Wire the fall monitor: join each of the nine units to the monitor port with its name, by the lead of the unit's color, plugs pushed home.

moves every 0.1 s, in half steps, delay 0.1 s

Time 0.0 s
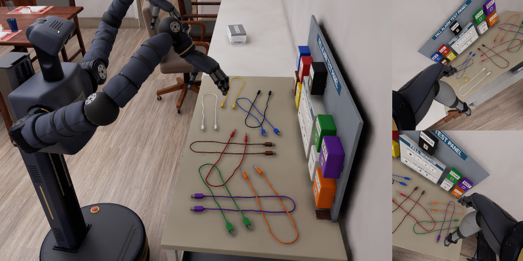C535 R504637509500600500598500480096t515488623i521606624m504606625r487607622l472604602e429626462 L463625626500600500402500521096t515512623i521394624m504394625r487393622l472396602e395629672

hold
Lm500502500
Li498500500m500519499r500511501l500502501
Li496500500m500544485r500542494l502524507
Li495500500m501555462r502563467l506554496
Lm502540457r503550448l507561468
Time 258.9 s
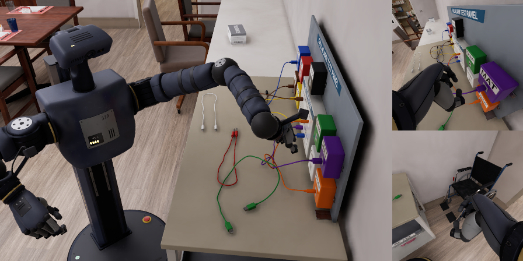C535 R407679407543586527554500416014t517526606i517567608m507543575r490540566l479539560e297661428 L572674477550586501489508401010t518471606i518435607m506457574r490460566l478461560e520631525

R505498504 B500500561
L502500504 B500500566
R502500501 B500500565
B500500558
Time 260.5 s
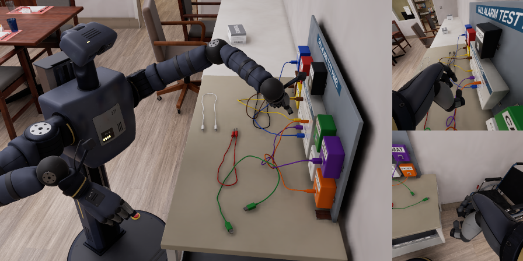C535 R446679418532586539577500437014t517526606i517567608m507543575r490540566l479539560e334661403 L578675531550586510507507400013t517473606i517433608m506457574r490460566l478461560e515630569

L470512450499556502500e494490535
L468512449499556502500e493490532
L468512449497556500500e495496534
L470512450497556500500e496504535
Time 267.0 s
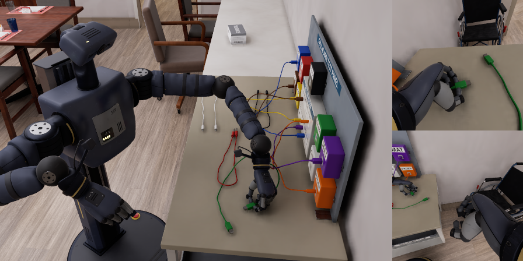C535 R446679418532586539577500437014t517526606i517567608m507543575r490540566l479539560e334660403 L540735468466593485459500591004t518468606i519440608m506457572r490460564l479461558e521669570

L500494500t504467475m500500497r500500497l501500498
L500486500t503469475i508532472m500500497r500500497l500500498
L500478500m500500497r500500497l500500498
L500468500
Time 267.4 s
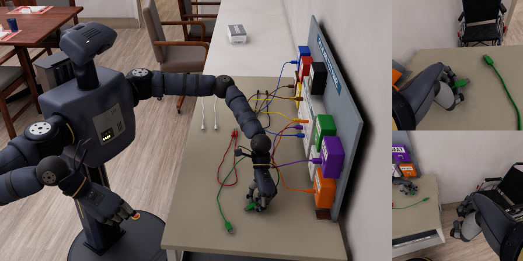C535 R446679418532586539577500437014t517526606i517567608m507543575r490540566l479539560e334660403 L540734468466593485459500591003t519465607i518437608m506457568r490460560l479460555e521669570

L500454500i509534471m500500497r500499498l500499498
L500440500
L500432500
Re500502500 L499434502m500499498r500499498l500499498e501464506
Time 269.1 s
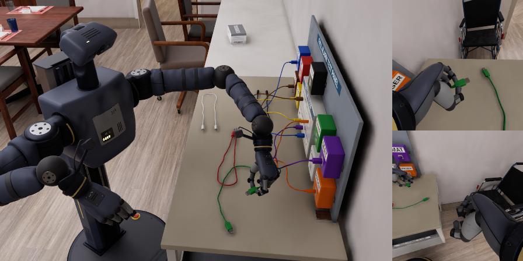C535 R446679418532586539577500437014t517526606i517567608m507543575r490540566l479539560e334660403 L540715468466593485459500591003t519464606i518437608m506455563r490457556l478458551e521659572

L499420502498488499500
L498420503499476502500e493446520
L500420503499460502500
L499420502499448502500
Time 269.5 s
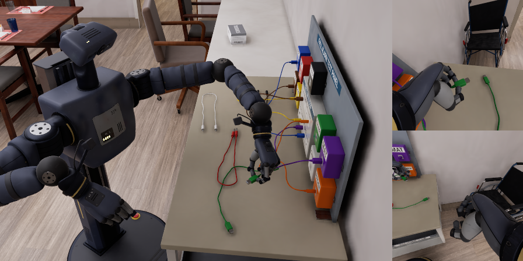C535 R446679418532586539577500437014t517526606i517567608m507543575r490540566l479539560e334660403 L540700468467593481451500587003t519464606i518437608m506455563r490457556l478458551e520651575

L496420502497444500500
L498418503497442500500t502472477i509535470
L498418503497440500500e474426498
L500420507497440500500e473430490
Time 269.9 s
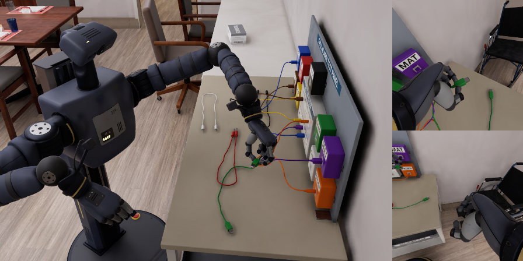C535 R446679418532586539577500437014t517526606i517567608m507543575r490540566l479539560e334660403 L540682468477592468421502561003t519464606i518436608m506455563r490457556l478458551e517636578

L506430515497440500500e476442492
L517450528497440500500e479456494
L523484547497442500500e484470505
L525514564497442500500t505473478i509536468
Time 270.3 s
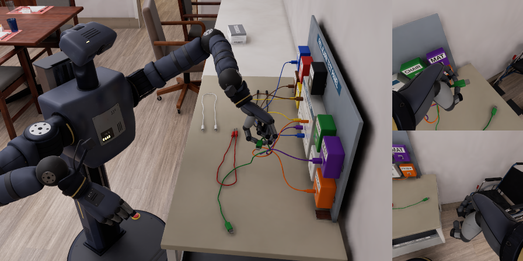C535 R445679418532586539577500437014t517526606i517567608m507543575r490540566l479539560e334660403 L542668471494591459402503520003t516463606i518436609m506455563r490457556l478458551e511623577

L525526571497440500500
L523528572498440499500
L525528571498442499500e496494502
L527528568498442499500
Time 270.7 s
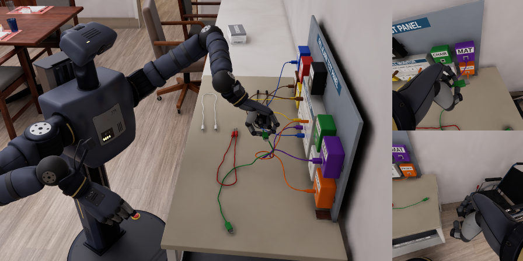C535 R446679418532586539577500437014t517526606i517567608m507543575r490540566l479539560e334661403 L549672486513590459403503476003t516463605i518436609m506455563r490457556l478458551e510622580

L535526564501440498500
L544526558501440498500e514520481
L557520545500442497500e518526466
L567518530500442497500e515518446
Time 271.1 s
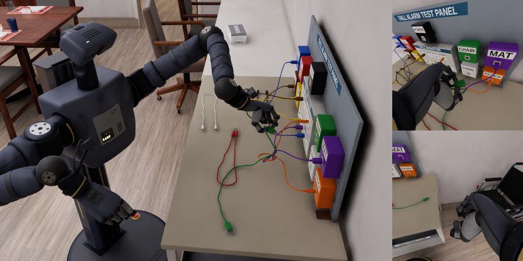C535 R445679418532586539577500437014t517526606i517567608m507543575r490540566l479539560e334661403 L557677500531589468422504437003t516463605i518436609m506455563r490457556l478458551e511623578

L573516512501442498500
L573518499501442498500
L565524493500446497500
L556528495500456497500
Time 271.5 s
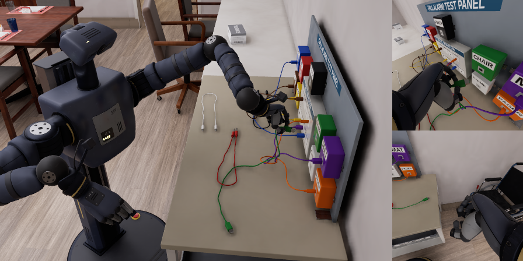C535 R446679418532586539577500437014t517526606i517567608m507543575r490540566l479539560e334660403 L573681505543589484457505410003t516463605i518436609m506455563r490457556l478458551e514627563

L548530496501474498500
L540532497501490498500
L526524499
L513512500
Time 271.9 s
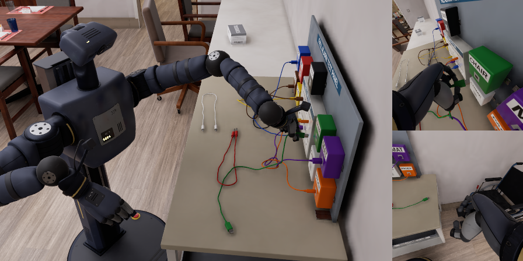C535 R446679418532586539577500437014t517526606i517567608m507543575r490540566l479539560e334660403 L583688504546589495478506403003t516463605i518436609m506455563r490457556l478458551e515636549

L506502499
L503500500498500499500
hold
hold
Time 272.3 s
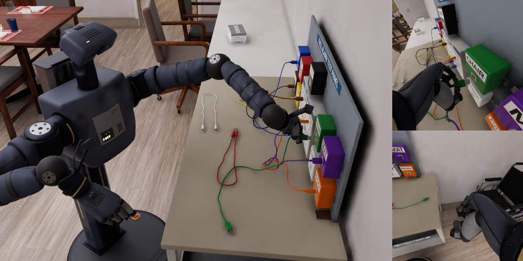C535 R446679418532586539577500437014t517526606i517567608m507543575r490540566l479539560e334660403 L585689504547588494478506403003t516463605i518436609m506455563r490457556l478458551e515637549

hold
L500466500e492480497
L500436500e488468496
L497448500
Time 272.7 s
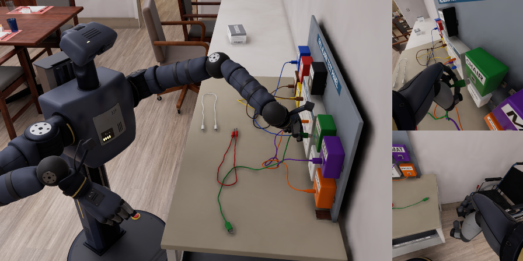C535 R446679418532586539577500437014t517526606i517567608m507543575r490540566l479539560e334661403 L586685504547588494478505403003t516463605i518436609m506455563r490457556l478458551e515636548

Lt505473480
hold
hold
hold
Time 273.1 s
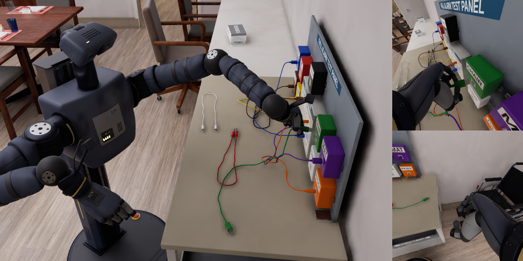C535 R446679418532586539577500437014t517526606i517567608m507543575r490540566l479539560e334661403 L585681504547588494478505403003t516463606i518436609m506455563r490457556l478458551e514633548

hold
B500500495
B500500482
L500500497 B500500466
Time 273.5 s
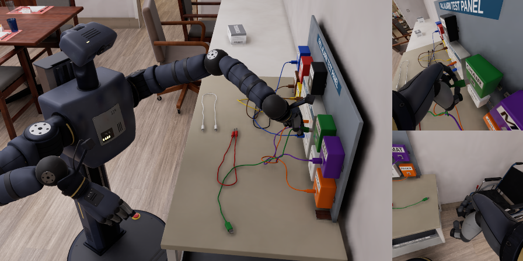C535 R445679417532586538577500436014t517526606i517567608m507543575r490540566l479539560e333661403 L585681502547588494477505403003t516463606i518436609m506455563r490457556l478458551e514633548

R497500498 B500500458
R495500496 B500500465
B500500482
R505498504 L502500507
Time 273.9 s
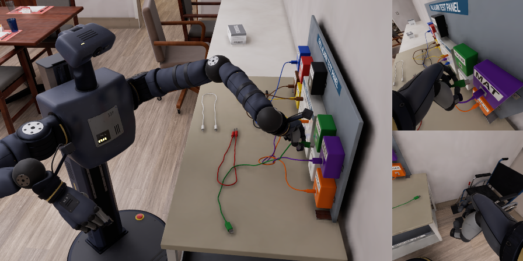C535 R431679412537586535569500428014t517526606i517567608m507543575r490540566l479539560e320661410 L580680481546588489466506406003t516463606i518436609m506455563r490457556l478458551e515633535

hold
L503500502500500500500
hold
hold
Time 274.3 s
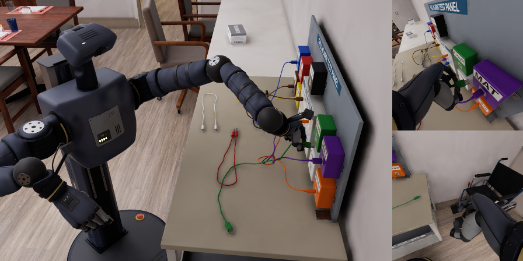C535 R432679412536586535570500428014t517526606i517567608m507543575r490540566l479539560e320661411 L581680482546588489467506406003t516463606i518436609m506455563r490457556l478458551e515633534

R499500502
hold
hold
hold
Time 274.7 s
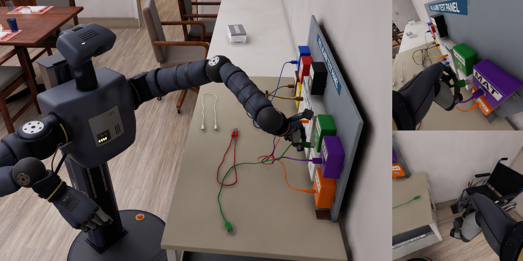C535 R432679413536586535570500428014t517526606i517567608m507543575r490540566l479539560e319661411 L581680482546588489467506406003t516463606i518436609m506455563r490457556l478458551e515633534

L473490512500496500500
L444480525499490502500
L421470539498486503500
L408466546498482506500e497462548
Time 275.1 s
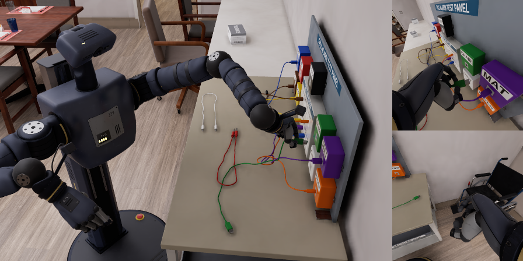C535 R432679412536586535570500428014t517526606i517567608m507543575r490540566l479539560e319661411 L573678485546588491471505404003t516463606i518436609m506455563r490457556l478458551e515630538

L406470559498480506500e495462556
L421480569499480504500e491460558
L489510564500480507500e499486542
L558540553500480507500t506473480i509535467e512520517
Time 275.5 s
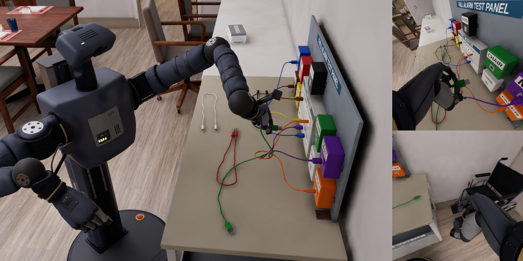C535 R432679412536586535570500428014t517526606i517567608m507543575r490540566l479539560e319661411 L556673498544589495484503401003t516463606i518436609m506455563r490457556l478458551e514622550

L592560537498480506500e519540494
L593558519499484504500e520550480
L571546508499490502500
L547536500
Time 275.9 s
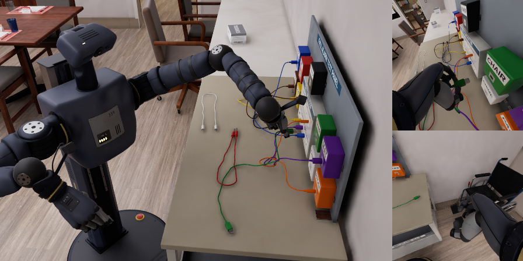C535 R432679412536586535570500428014t517526606i517567608m507543575r490540566l479539560e319661411 L574685505540591500497501400003t518463606i518436608m506455563r490457556l478458551e518629550

L525522496500498500500
L512510497
L506504499
L503502500
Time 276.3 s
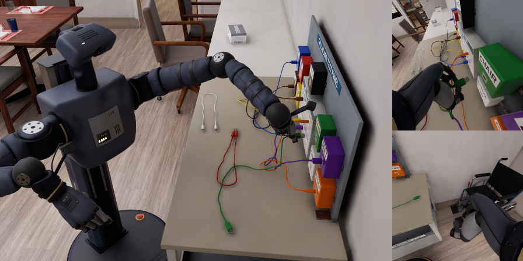C535 R432679412536586535570500428014t517526606i517567608m507543575r490540566l479539560e319661411 L579689505540592501499501400003t519463606i518436608m506455563r490457556l478458551e519634546

hold
hold
L508498499500508500500
L520498497499516502500
L527500498498520503500
